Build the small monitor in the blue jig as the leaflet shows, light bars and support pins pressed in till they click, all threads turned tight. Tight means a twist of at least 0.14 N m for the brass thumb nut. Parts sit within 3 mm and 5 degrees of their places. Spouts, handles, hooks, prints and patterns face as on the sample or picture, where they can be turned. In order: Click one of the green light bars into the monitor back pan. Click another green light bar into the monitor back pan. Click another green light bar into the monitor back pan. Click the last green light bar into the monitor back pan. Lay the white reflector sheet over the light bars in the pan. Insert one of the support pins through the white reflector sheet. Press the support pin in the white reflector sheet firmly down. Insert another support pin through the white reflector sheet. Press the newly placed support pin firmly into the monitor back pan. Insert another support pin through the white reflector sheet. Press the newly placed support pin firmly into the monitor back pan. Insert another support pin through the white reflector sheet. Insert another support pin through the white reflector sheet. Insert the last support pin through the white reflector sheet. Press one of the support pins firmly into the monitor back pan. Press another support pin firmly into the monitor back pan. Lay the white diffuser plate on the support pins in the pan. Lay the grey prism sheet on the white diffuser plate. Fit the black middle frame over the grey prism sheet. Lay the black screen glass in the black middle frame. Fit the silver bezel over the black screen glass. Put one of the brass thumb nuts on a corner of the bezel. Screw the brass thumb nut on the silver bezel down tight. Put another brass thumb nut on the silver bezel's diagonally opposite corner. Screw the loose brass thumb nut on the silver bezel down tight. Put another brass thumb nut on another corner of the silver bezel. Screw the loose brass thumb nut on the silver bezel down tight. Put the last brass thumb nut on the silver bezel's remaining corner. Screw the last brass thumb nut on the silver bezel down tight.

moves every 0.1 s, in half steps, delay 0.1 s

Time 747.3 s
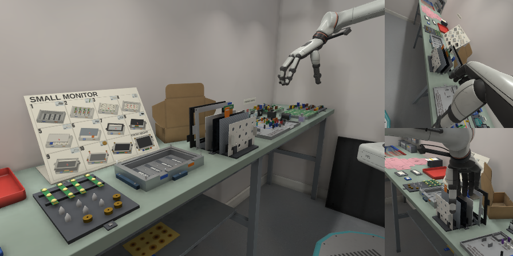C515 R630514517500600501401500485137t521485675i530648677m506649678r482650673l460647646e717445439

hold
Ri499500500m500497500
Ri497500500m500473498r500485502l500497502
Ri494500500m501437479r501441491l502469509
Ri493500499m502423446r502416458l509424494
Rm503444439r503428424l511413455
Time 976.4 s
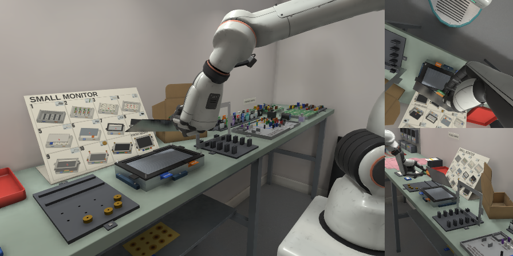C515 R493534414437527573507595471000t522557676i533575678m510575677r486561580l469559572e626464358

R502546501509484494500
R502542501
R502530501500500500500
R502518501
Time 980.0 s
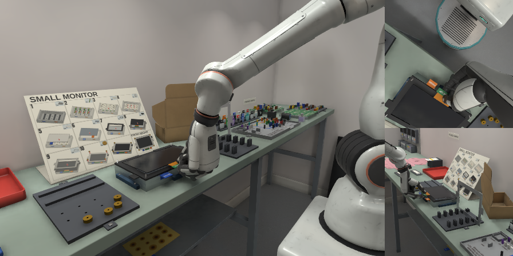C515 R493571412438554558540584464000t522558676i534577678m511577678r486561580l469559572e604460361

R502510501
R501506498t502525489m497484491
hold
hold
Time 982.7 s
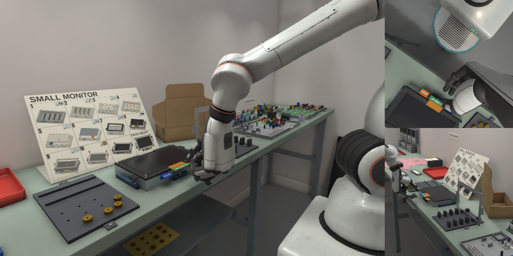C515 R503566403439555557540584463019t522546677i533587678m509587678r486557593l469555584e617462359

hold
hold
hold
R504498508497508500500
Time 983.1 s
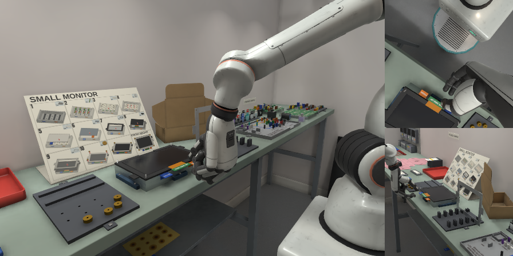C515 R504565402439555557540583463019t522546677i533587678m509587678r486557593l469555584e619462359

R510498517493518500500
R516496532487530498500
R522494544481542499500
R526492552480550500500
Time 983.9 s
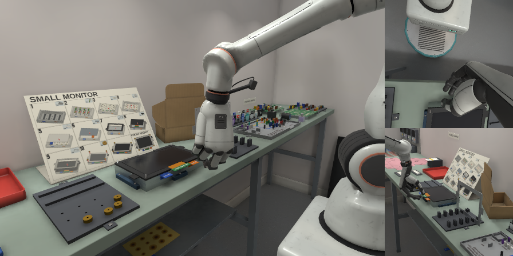C515 R515564419476571566510569428019t522546677i533587678m509587678r486557593l469555584e610461357

R536492559480552500500
R536492559481550499500
R536490559478550499500
R538490563478552499500
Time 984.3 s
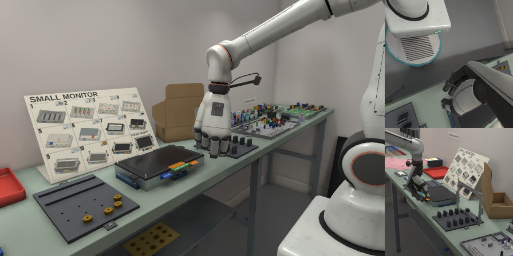C515 R524563431501582557480556419019t522546677i533587678m509587678r486557593l469555584e602460360

R539492561478552499500
R539492561478550499500
R541492562478548499500
R543492564477548501500
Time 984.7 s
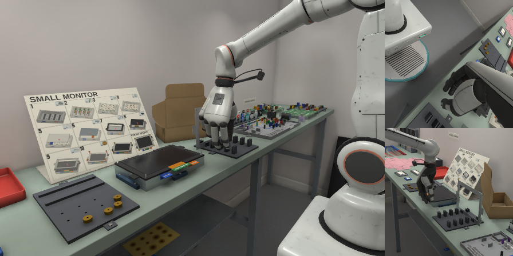C515 R534562444519591536448540424019t522546677i533587678m509587678r486557593l469555584e595460369

R541492565476550499500
R541492565476550499500
R543494566476548502500
R543494566476548502500
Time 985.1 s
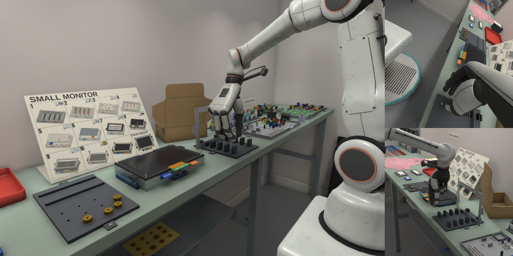C515 R543560457526596508422526443019t522546677i533587678m509587678r486557593l470555584e590463383

R545494568473548503500
R543496566470546503500
R542496568472546504500
R539496568472546504500
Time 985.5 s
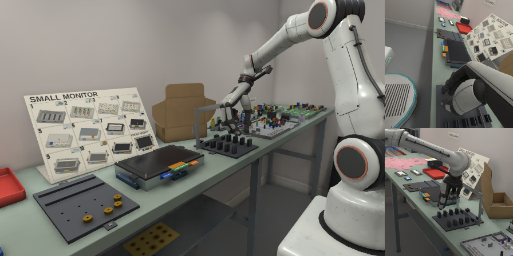C515 R553559470520595477405513470019t522546677i533587678m509587678r486557593l469555584e591469400

R539496568471546506500
R539500568470546507500
R535500568470544507500
R532500568468542509500
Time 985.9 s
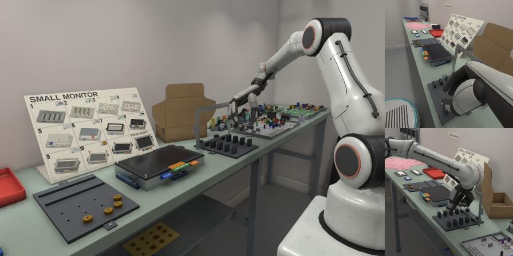C515 R560558484502587451400504503019t522546677i533587678m509587678r486557593l469555584e596479416

R528500570469544512500
R523502569469542515500
R519502569468542516500
R513504569467542518500
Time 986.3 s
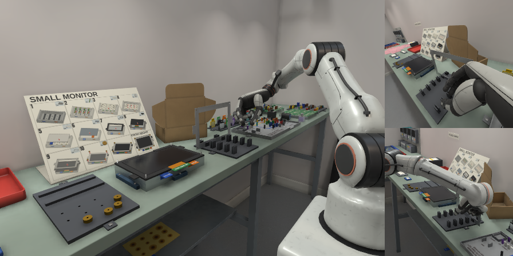C515 R564557497479574436405500531019t522546677i533587678m509587678r486557593l470555584e604493431

R508506570467540518500
R498508570467538521500
R491508570468538523500
R482508571468538526500
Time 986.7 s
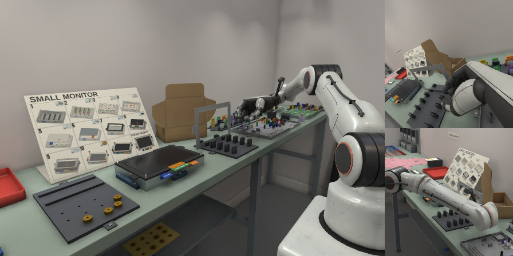C515 R565557515446547430421499561019t522546677i533587678m509587678r486557593l470555584e611510441

R477510568471536526500
R478508551479526519500
R480504530486518512500
R485500514
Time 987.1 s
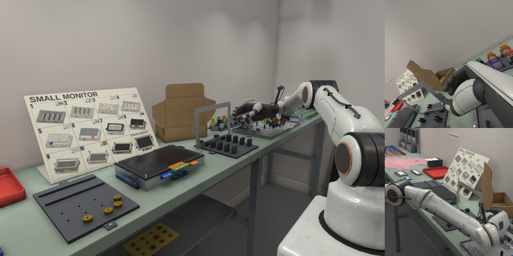C515 R561558529426523437435501576019t522546677i533587678m509587678r486557593l470555584e614523446

R492498501499504502500
hold
hold
hold
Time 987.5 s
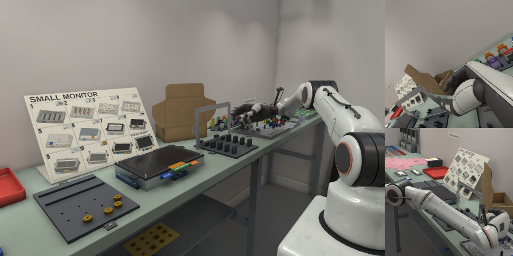C515 R559558530424521438437501578019t522546677i533587678m509587678r486557593l470555584e614523446

hold
R498498496
R498498493
R498496493
R498496496
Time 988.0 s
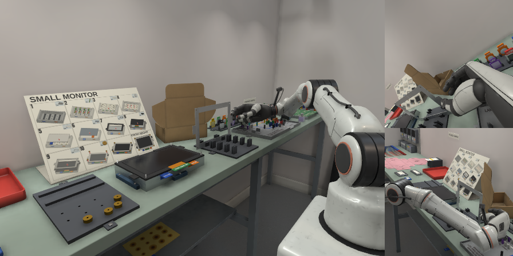C515 R559558530424521439437501578019t522546677i533587678m509587678r486557593l470555584e613522445

hold
hold
R485502484503500500500
R471506471
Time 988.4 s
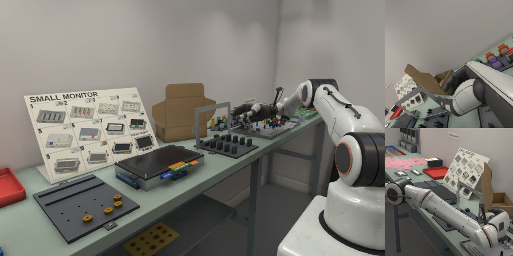C515 R559558530424521439437501578019t522546677i533587678m509587678r486557593l470555584e613521445

R470502470
R480502480t500504500i500498500m500498500
R488500489t500506500i500496500m500496500
R495500494i500496500m500495500
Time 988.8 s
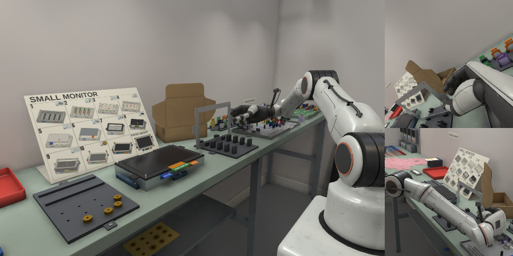C515 R553559525424522439438500578019t522547677i533586678m509586678r486557593l470555584e611514443

Rt500505500i500495500m500495500
Rt500505500i500495500m500495500
Rt500505500i500495500m500495500
Rt499505500i500495500m500495500
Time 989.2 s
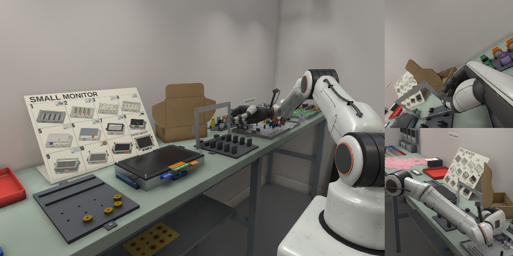C515 R552559524424522439437500578006t522554677i533581678m509580678r486557593l470555584e610513443

Rt499502500i500495500m500495500
Rt500502499i500499500m500500499
Rt501514495i499495498m500495497r500500498l501500498
Rt503528489i497490495m499490494r500500496l501501496
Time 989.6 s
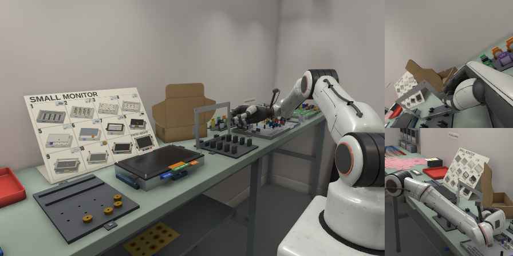C515 R552559524424522439437500578000t522556677i534576678m509576678r486557593l470555584e610513443

Rt504535484i496485493m499485492r500500496
R502498497t504533485r500500496l501501496
Ri497484493m498485492r500500496l501501497
Rr500500496l501501497
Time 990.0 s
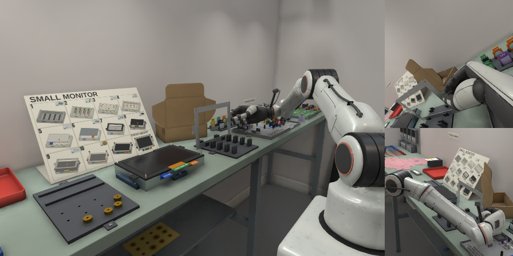C515 R552559524424522439437500578000t522559676i533576678m510576677r486557589l470557580e610513443

Rr500501496l500501497
Rr500501496l500501497
R500494497
R500486497r499501496l500501497
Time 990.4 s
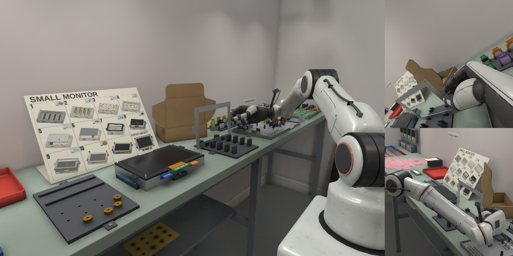C515 R553559524424522439437500578000t522559676i533576678m507576677r486558584l470558576e610513443

R501470498
R501454498
R500444497r500502499l500501499
R498442493
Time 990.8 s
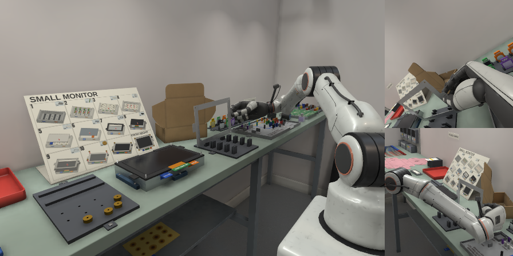C515 R553552524424522439437500578000t522559676i533576678m507576677r486558581l469559573e610511442

R490446480493500492500
R477456461485500484500t503532486r499502499
R459466440476500475500
R449478425468502466500
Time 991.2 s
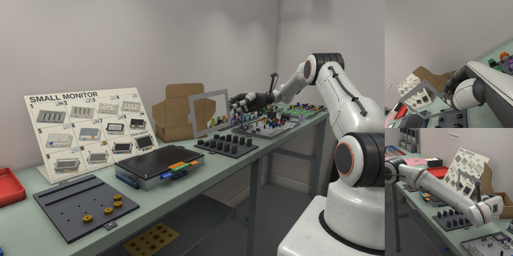C515 R549542519426523437438512578000t521559676i533576678m507576677r486561580l469560573e608501436

R440484416464502461500
R437488417464500461500
R434492417464500461500
R432494417464500458500
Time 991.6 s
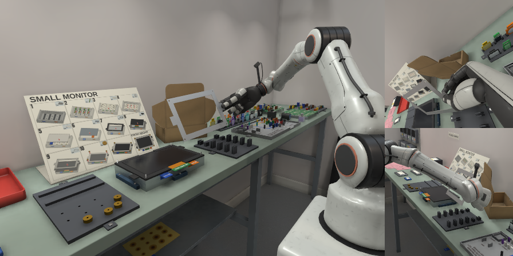C515 R536540501431525432449549571000t521559676i533576678m507575677r485561580l469560573e601484422

R430494419464500458500
R429496421464498461500
R431498422464498461500
R431500422464500461500
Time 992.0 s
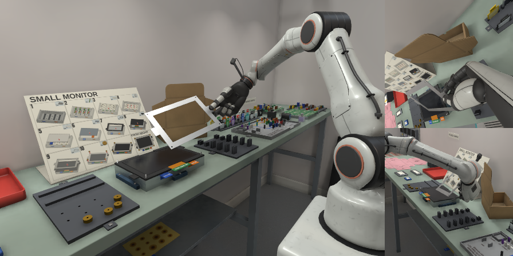C515 R521539483437525426469579553000t521559676i533576678m507575677r485561580l469560573e593476412

R431498422464500461500
R431500422464500461500
R434502424464498464500
R441508432467498468500
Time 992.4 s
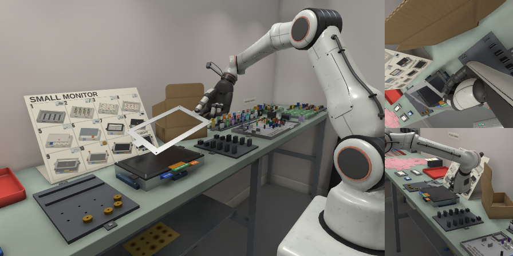C515 R506539466442522421497596529000t521559676i533576677m507575677r485561580l469560573e584475408

R458518452475498477500
R477528471485498487500
R492530487494498495500
R498524496
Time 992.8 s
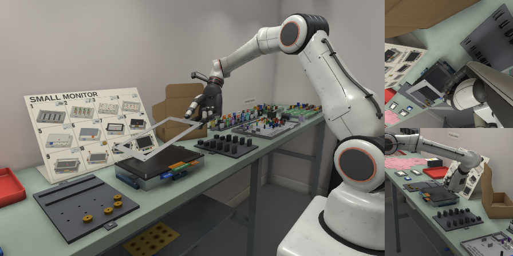C515 R498544456446518418512598514000t521559676i533576677m507575677r485561580l469560573e577478410

R500514500
hold
hold
hold
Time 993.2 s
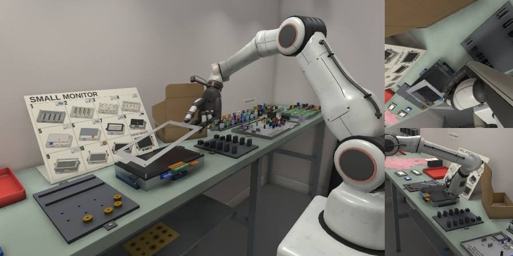C515 R498547456446518418512598514000t521559676i533576677m507575677r485561580l469560573e576479411

hold
hold
R503498500
hold
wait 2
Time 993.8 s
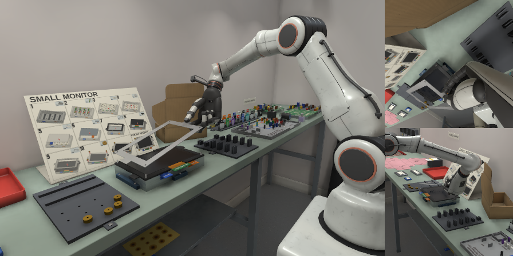C515 R498547457446518418512598514000t521559676i533576677m507575677r485561580l469560573e577479411

R501504498497500500500i496483493m500486494
R501510498496500502500
R502520501496500505500
R502526501496500505500
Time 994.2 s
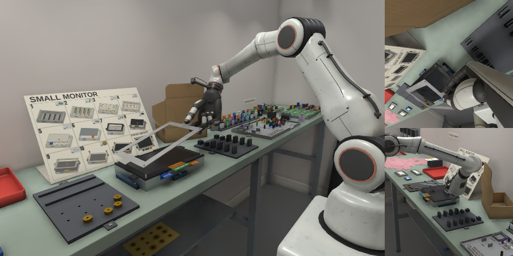C515 R498548457446516417511599512000t521559676i533576678m508575677r485561580l469560573e576480412

R500524500496498505500
R501516498
R501506498
hold
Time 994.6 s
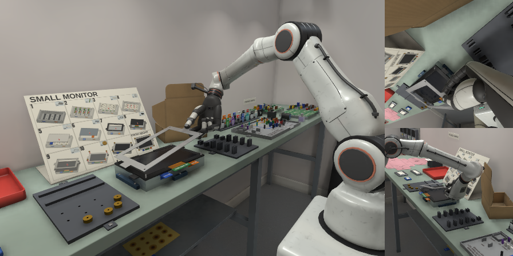C515 R498553457446513417508599510000t521559676i533576678m508575677r485561580l469560573e576482414

hold
R500502497
R500506497500498503500
R501510498
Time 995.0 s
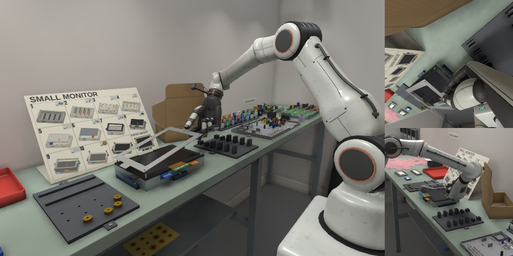C515 R498554457446513417508599511000t521559676i533576678m508575677r485561580l469560573e576482414

R501514498
R501516498
R501518498
R503518500504500495500
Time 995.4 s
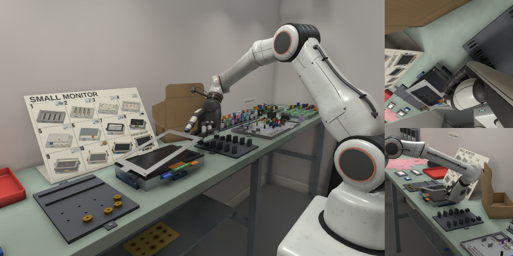C515 R498557457447513416507599511000t521559676i533576678m508575677r485561580l469560573e575483415

R503518500510500490500
R503516500519500484500
R501514498525500476500t502532486m500486493
R501510498527500473500
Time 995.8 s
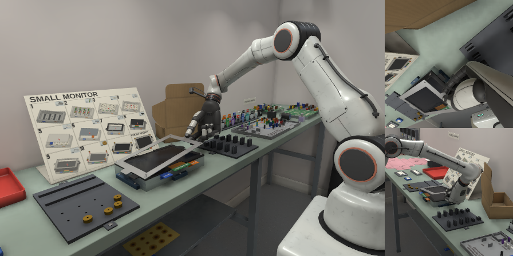C515 R498562457449526418516597520000t521559676i533575677m508575678r485561580l469560573e574482414

R500508497529500474500
R500510497528500476500
R500512497524500478500
R501514498516500485500
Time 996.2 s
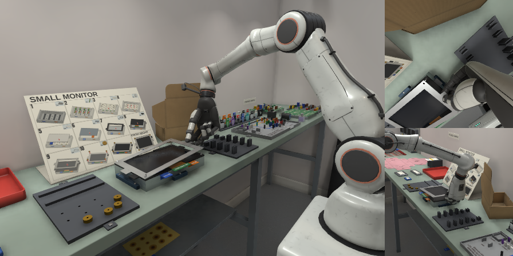C515 R499566458456550426534586538000t521559676i533576678m510577679r485561580l469560573e573477406

R501514498510500490500m497483490
R503516500
R501516498504500498500
R501516498
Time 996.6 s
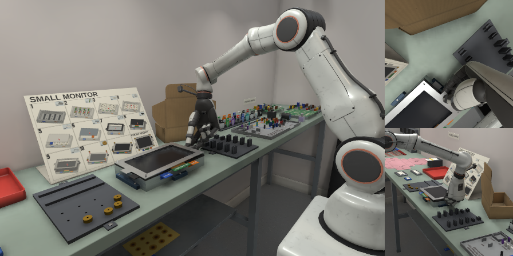C515 R499570458459557429539582543000t520559676i533576678m509578679r485561580l469560573e572476404

R501510498t504530487m499481489
R503506500
hold
hold
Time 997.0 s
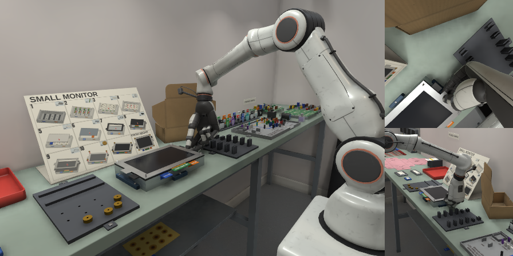C515 R499572458459557429538582543000t521559676i533576678m512578679r485561580l469560573e571476404

Rt503523491i497487494m496486492
Rt501508497i499495498m498495497
Rt500499500i500501500m500501500
Rt500499500i500501500m501501500
Rt500499500i500502500m501502500
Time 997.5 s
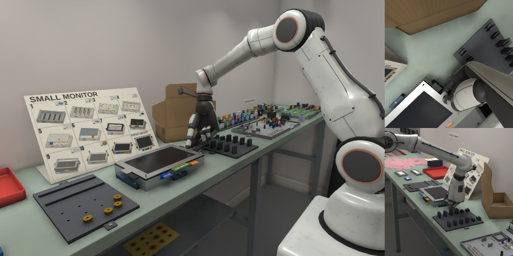C515 R499572458459557429539581544000t520558676i533577678m511579679r485561580l469560573e571477404

Rt501499500i500502500m501502500
Rt501496500i500506500m500506500r500499502l500499502
Rt501493500m499505499r500500505l500500504
Rt501493500m498503499r500498505l500498505
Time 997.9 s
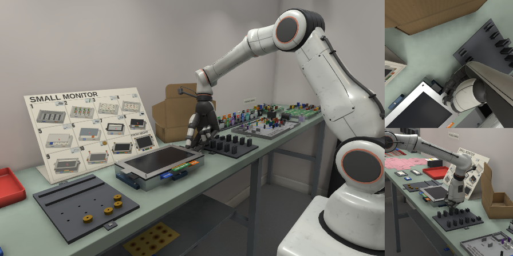C515 R499572458459558430539581544006t520554677i533580678m512582679r485561580l469560573e571476404

Rt501494500m498500499r500497509l502497508
Rt501499500r500498507l502496505
Rt500501500r500501505l501499503
Rm499500500r500500503l500500503
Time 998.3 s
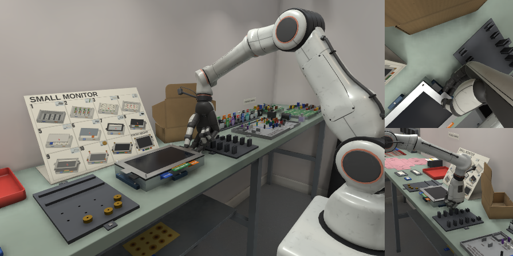C515 R499573458459558430539581544017t521547677i533584678m510585678r486558589l470556581e571476404

R505496504r500500503
R510494510r500499502
R517490515r500499502l501499501
R520480517r500499501
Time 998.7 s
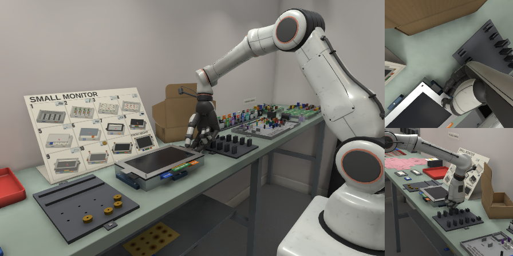C515 R500572459459558430539581544015t521548677i533584678m509585678r486558593l469556584e572476404

R520460520
R520446520
R515450513
R510466507
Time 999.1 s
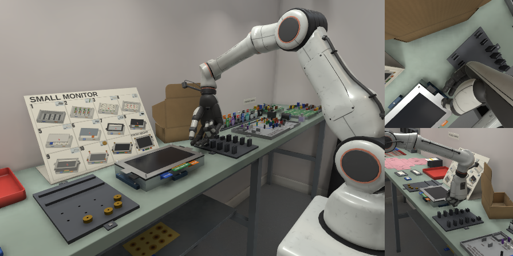C515 R504564463459558430539581544015t521548677i533584678m509585678r486557594l470555585e574476405

R503484502
R503494500
hold
hold
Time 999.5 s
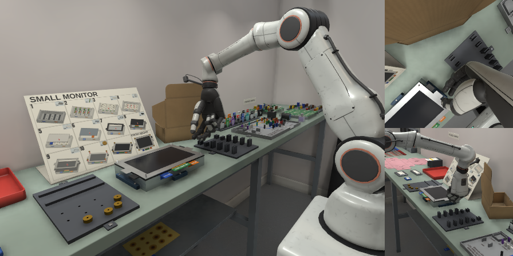C515 R505560464459558430539581544015t521548677i533584678m509585678r486557594l470555585e574476405

Ri500501500
Rt500493502i501510503m500495496
Rt499474504i498531505m498481479
Rt500453502i494549502m499475453
Rt501446497i489551495m500485441
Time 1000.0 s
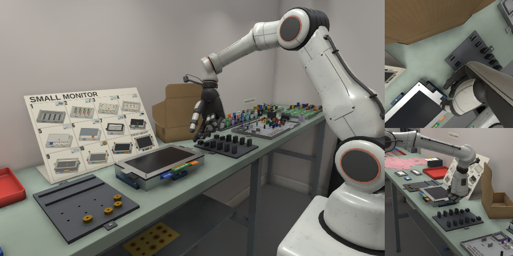C515 R505560464459558430539581544034t521533680i533605683m507571664r486557594l470555585e574476405

Rt501460495i490534493m502498452
Rm501502475
hold
hold
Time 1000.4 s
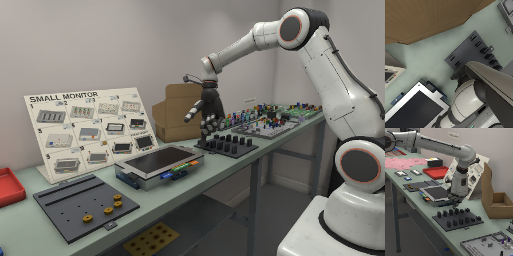C515 R505560464459558430539581544099t522485675i522648676m509562607r486557594l470555585e574476405

R494496488504494501500t500507501i500498500m500500499
R487494473510486503500t500513502i500493502
R476488452519476504500t500517501i500488501
R465484432526468505500t500513500i500485501
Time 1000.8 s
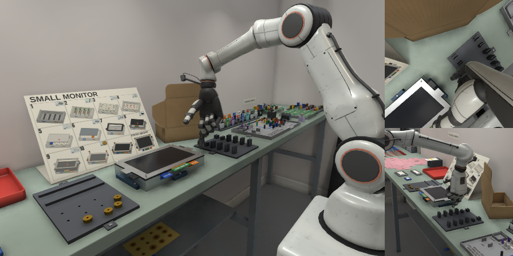C515 R503560461464561430535579551088t522494677i522644677m509562606r486557594l470555585e574474402

R459482420531462505500t500511500i500487500
R459482420532460507500t499511500i499488500
R459482418534460508500t499514500i499487500
R458482415534460508500t500513499i500501500
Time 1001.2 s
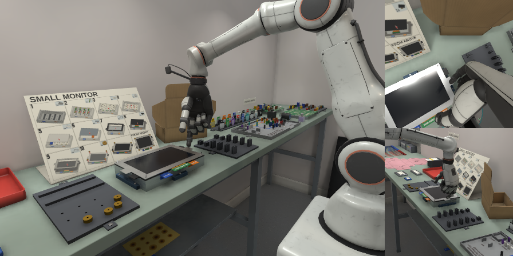C515 R495557444481576438512565575063t521510677i521626678m509562606r486557594l470555585e577467387

R458482415532460507500t500510496
R462482417531460508500t500508491
R463482418531460508500t501509483i500502500
R462482417531460508500
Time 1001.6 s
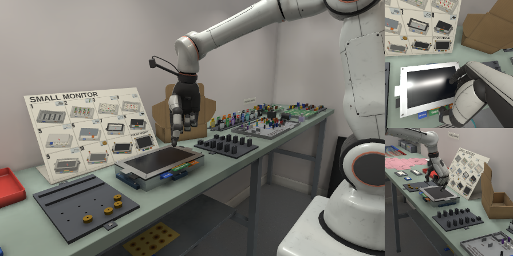C515 R486554427494589455484544588050t521524670i521629678m509562606r486557594l470555585e584462373

R461484414531460508500t501504491
R463486416530460507500t501507494
R463484416530460507500t502512496
R464484417528460509500t501512495i500491500m500500499r500500499l500501499
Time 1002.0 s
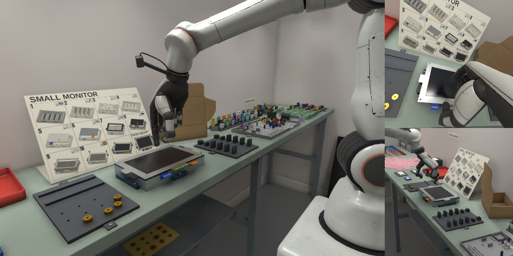C515 R477551409500597478454520586041t523533657i521629678m509562606r486557594l470555585e591461365

R468486419528462509500t501506499i500497500m500500499r500501500l500501500
R470490426527464507500i500494500m500500501r500501500
R479492445518474506500i500492500m500500501r500500501l501500501
R488494466509484504500i500488498
